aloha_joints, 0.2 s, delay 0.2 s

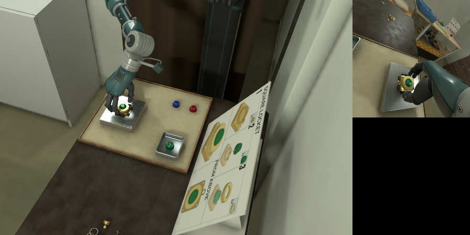R joints 34 35 -62 96 10 -73 74, 542 -128 59, -1 -2 -100, 96 -27 0, 50, tips 15 14 124, 24 79 125, 6 79 125, -10 41 62, -22 39 57. Torso joints 773. Base. Camera 1157 338 901, -59 -25 -77, -44 90 4
[0.589, 0.619, -1.085, 1.678, 0.176, -1.270, 1.288, 0.52, 0.015, 0.014, 0.124, 0.024, 0.079, 0.125, 0.006, 0.079, 0.125, -0.010, 0.041, 0.062, -0.022, 0.039, 0.057, 0.773, 0.000, 0.000, 0.000]

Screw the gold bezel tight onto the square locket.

[0.757, 0.803, -1.269, 1.622, 0.704, -0.712, 0.482, 0.52, 0.015, 0.014, 0.124, 0.024, 0.079, 0.125, 0.006, 0.079, 0.125, -0.010, 0.041, 0.066, -0.022, 0.039, 0.059, 0.773, 0.000, 0.000, 0.000]
